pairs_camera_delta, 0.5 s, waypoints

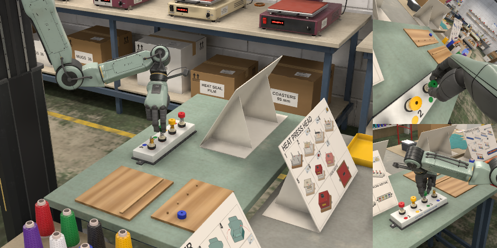R -91 7 2037, 2 90 44, -16 44 -89, 19, tips 19 37 148, 31 75 150, 8 76 150, -13 52 67. Base. Camera 988, -2 -90 -43

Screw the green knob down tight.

position x=+0 y=+0 z=+0 rotation rx=-0.1 ry=-2.5 rz=-1.2 grip=+4 thumb thumb_x=+0 thumb_y=-2 thumb_z=+0 index index_x=+0 index_y=+2 index_z=+0 middle middle_x=+0 middle_y=+2 middle_z=+0 ring ring_x=+0 ring_y=+0 ring_z=+0 | base forward=+0 left=+0 turn_left=+0.0
